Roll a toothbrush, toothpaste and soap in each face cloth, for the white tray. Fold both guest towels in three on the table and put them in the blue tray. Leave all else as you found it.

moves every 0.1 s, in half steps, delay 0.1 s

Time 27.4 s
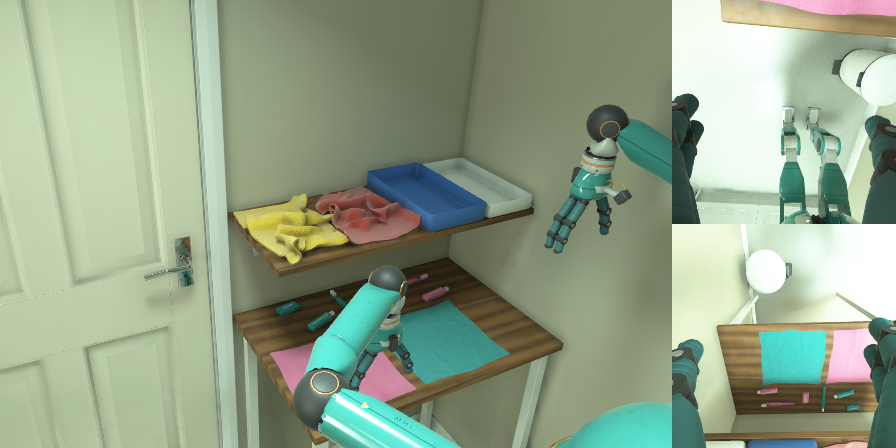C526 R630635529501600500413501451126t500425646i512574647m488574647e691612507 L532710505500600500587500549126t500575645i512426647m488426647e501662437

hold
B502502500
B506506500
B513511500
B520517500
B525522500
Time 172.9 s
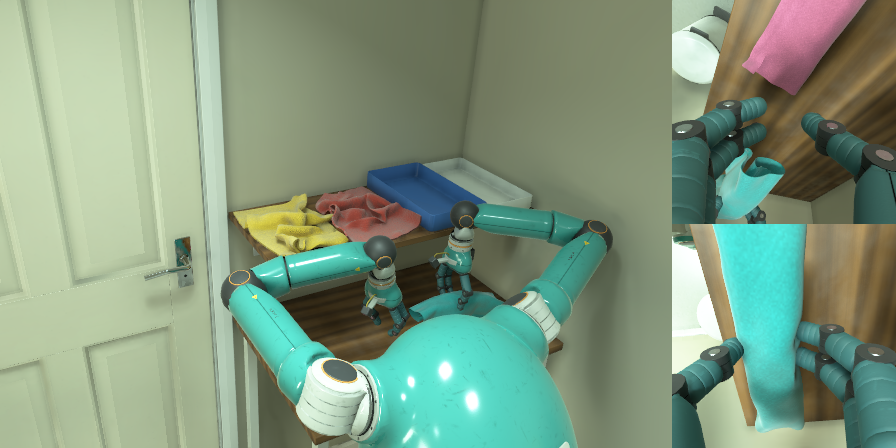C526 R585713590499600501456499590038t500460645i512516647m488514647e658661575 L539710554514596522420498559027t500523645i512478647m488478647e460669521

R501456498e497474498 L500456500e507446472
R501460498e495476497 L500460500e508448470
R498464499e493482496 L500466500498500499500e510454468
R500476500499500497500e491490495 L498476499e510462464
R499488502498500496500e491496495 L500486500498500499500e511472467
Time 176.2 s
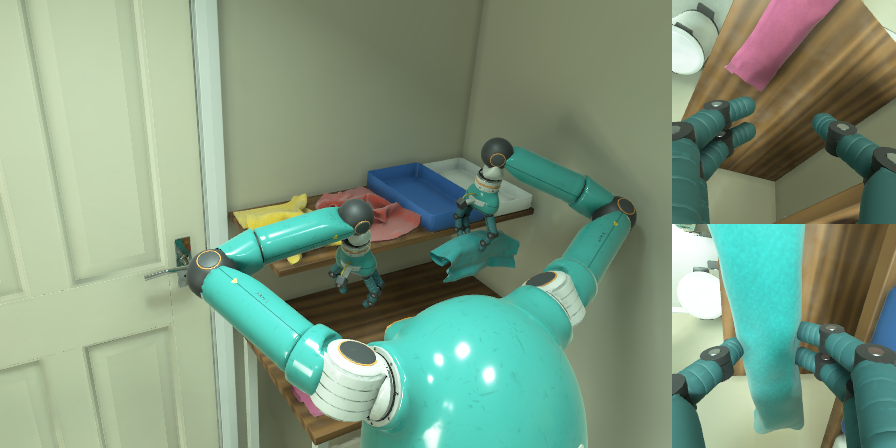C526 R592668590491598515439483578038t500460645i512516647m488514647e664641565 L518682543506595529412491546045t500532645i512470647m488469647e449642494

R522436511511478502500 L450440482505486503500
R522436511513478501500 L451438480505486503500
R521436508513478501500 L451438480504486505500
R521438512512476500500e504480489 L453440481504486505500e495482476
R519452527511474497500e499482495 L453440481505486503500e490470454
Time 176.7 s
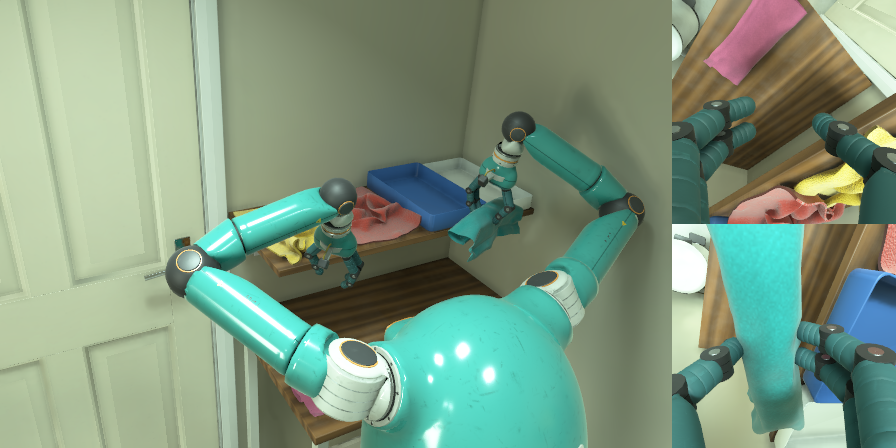C526 R597651593485596522425474561038t500460645i512516647m488514647e665637562 L505666538499594534407486534045t500532645i512470647m488469647e444633482

R514468543511472493500e492490505 L452442483505486503500
R512474549512470491500e488492512 L454444491507486504500
R513476552512470491500e488492509 L459456499503486502500e497474470
R513476552512470491500e485492510 L462458505503486502500e500468469
R514472550512470491500e484492511 L463454504505486503500e503470472
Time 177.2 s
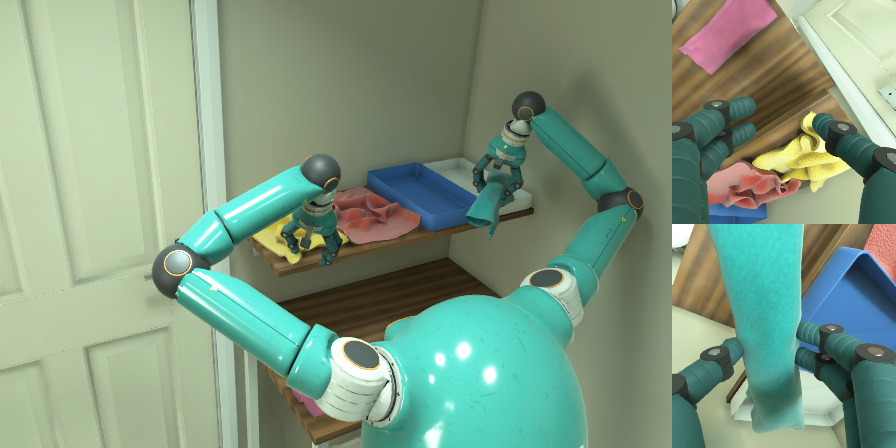C526 R602642604484595527411474536038t500460645i512516647m488514647e663633563 L492652535492592538404483521045t500532645i512470647m488469647e442626471

R514472548512470491500e485490510 L464456502505488503500
R512476549512470491500e483488509 L461456503506488501500e504478477
R507486555510472487500e477488514 L460458504504486500500e506472474
R501492561509474485500e470490519 L465460505503488502500e508474479
R499498564509474482500e463492522 L477476503503492502500
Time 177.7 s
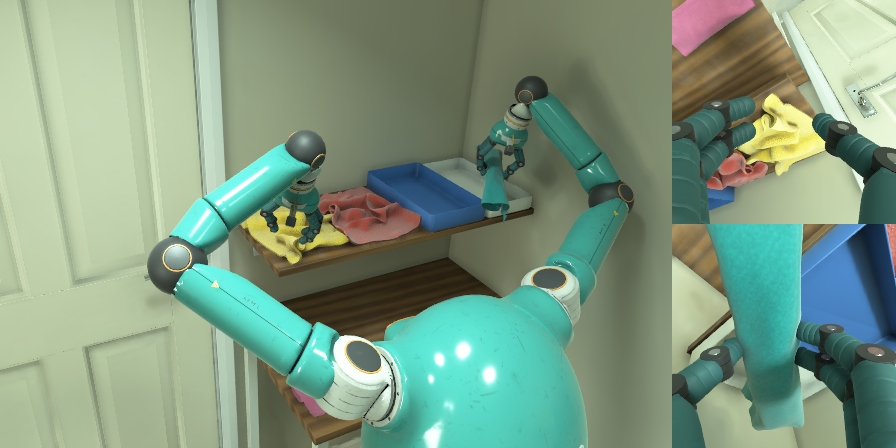C526 R605635618484594531402481508038t500460645i512516647m488514647e658631566 L482639536486590541402481508045t500532645i512470647m488469647e443619464

R500498563509474482500e466490517
R498498562510474483500e464486518 L500500500500500500500
R498496562510472483500
R500496563510472483500
R498500562509474482500
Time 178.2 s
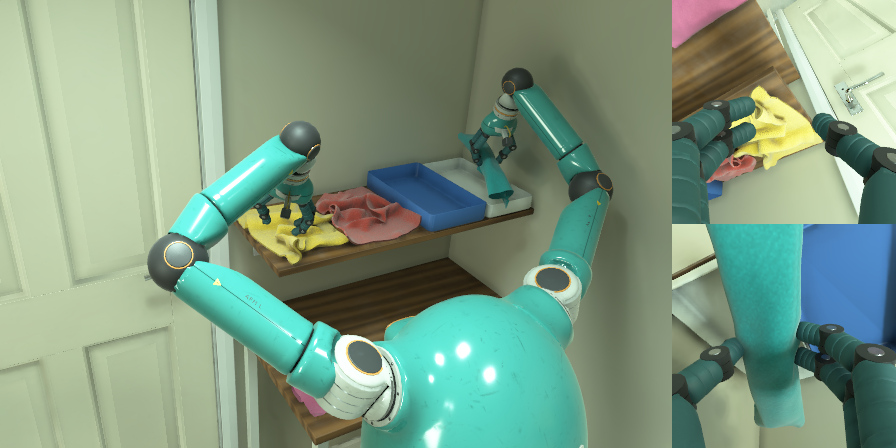C526 R605634635491593535402497482038t500460645i512516647m488514647e648628572 L479636536484590541402480505045t500532645i512470647m488469647e443617463

R496504558506482482500
R492508553503488483500
R489510549501492482500
R489512549501492482500
R488512551501492482500
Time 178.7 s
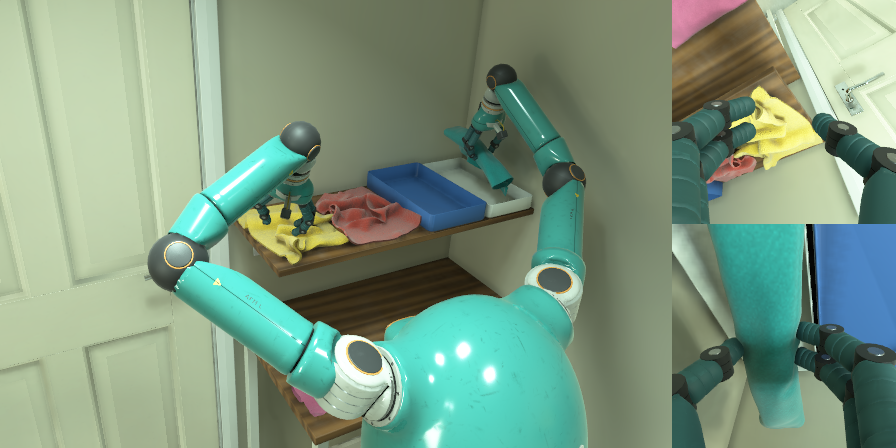C526 R604636650500593536407513466038t500460645i512516647m488514647e633626577 L479636536484590541402480505045t500532645i512470647m488469647e443617463

R490512548501492482500
R493506528
R498500508502498497500
hold
hold
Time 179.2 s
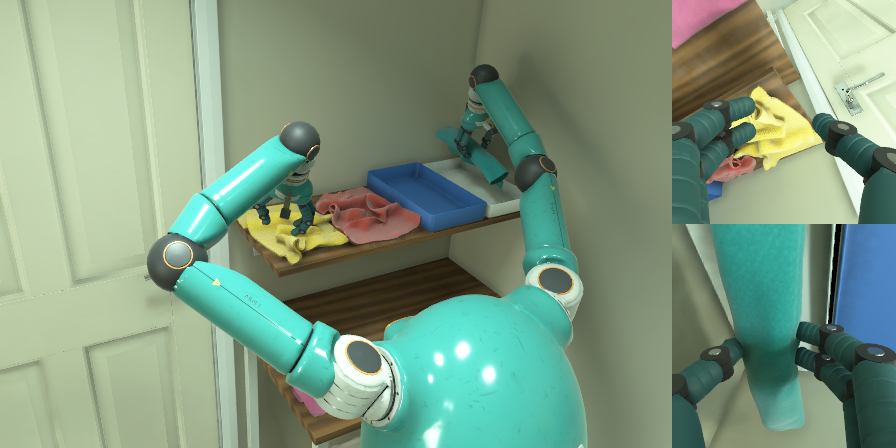C526 R602638659508593536411523461038t500460645i512516647m488514647e620623579 L479636536484590541402480505045t500532645i512470647m488469647e443617463

hold
hold
hold
hold
hold
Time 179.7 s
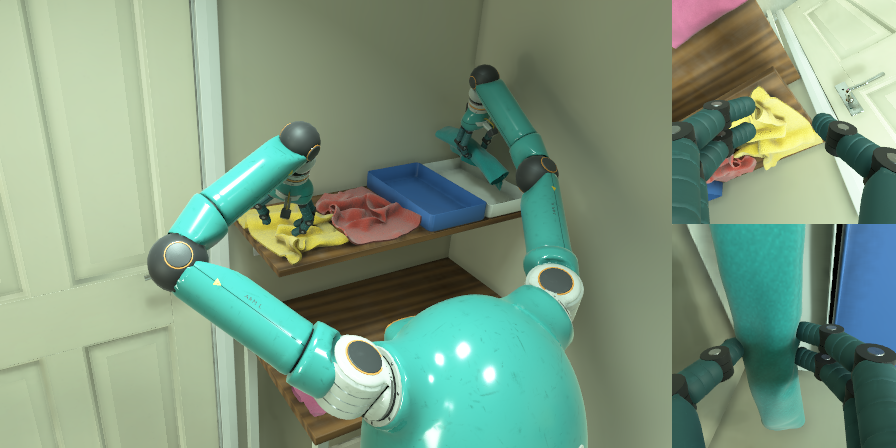C526 R602638659508593537411523461038t500460645i512516647m488514647e620624579 L479636536484590541402480505045t500532645i512470647m488469647e443617463

hold
hold
hold
hold
hold
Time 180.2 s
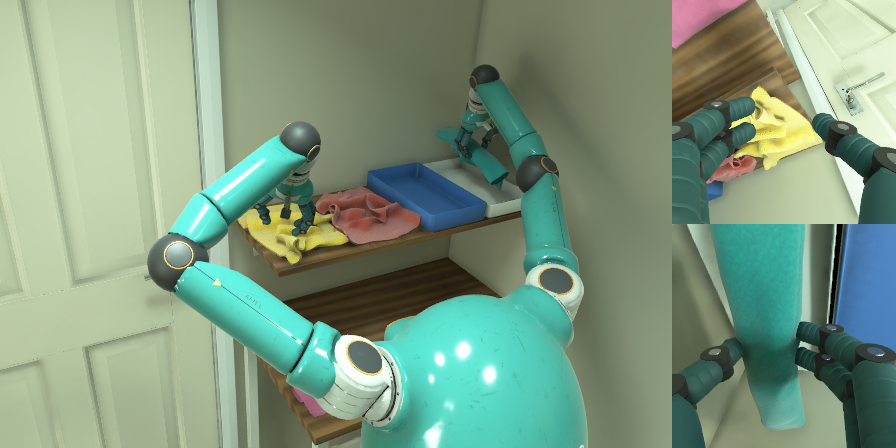C526 R602638659508593537411523461038t500460645i512516647m488514647e620624579 L479636536484590541402480505045t500532645i512470647m488469647e443617463

hold
hold
hold
hold
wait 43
R509534505494500494500
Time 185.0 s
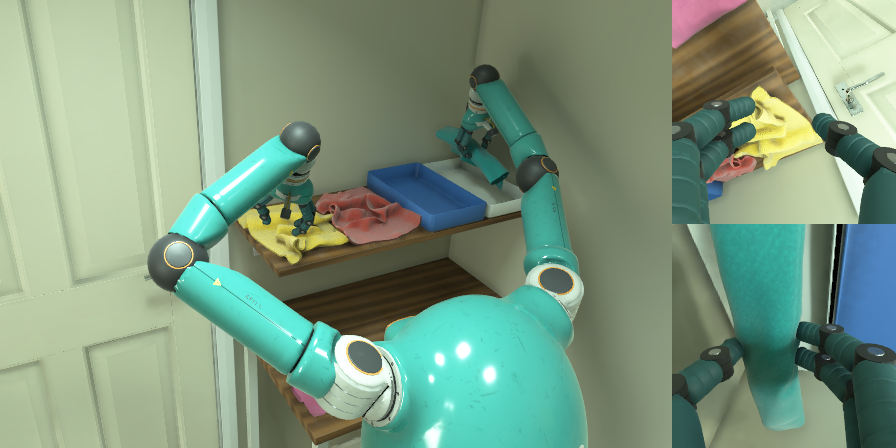C526 R602638659508593537411523461038t500460645i512516647m488514647e620624579 L479636536484590541402480505045t500532645i512470647m488469647e443617463

R515568509490502489500
R514570511489502491500
R509548508492500493500
R505538503494500494500
R506538501496500495500
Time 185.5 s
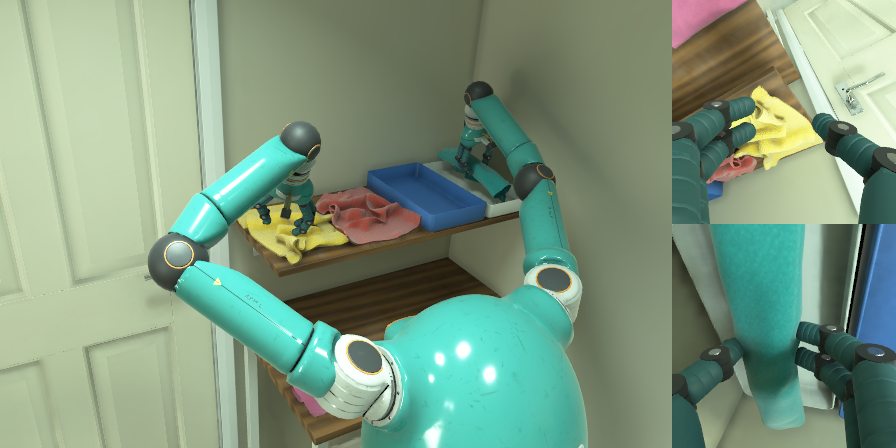C526 R605652661515594529412526460038t500460645i512516647m488514647e620629581 L479636537484590541402480505045t500532645i512470647m488469647e443617463

R512532507497500493500
R521526512497500493500
R522524513499502495500
R523522512499502495500
R523520512499500495500
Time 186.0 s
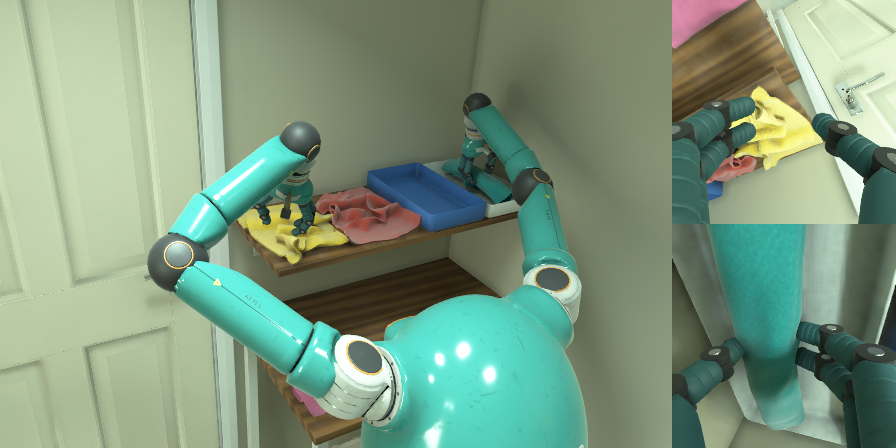C526 R610660664520594527413530460038t500460645i512516647m488514647e620633582 L479636536484590541402480505045t500532645i512470647m488469647e443617463

R522520511501500494500
R522520511501500494500
R522518511500500496500
R512510507
hold
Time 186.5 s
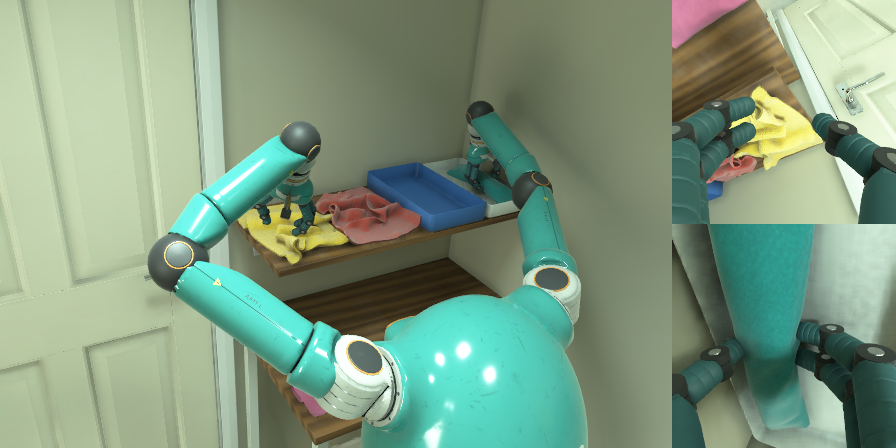C526 R616666666524593526415533460038t500460645i512516647m488514647e620636583 L479636536484590541402480505045t500532645i512470647m488469647e443617463

hold
R500498500
hold
R502502501
R503504502
R505506503
R505508503
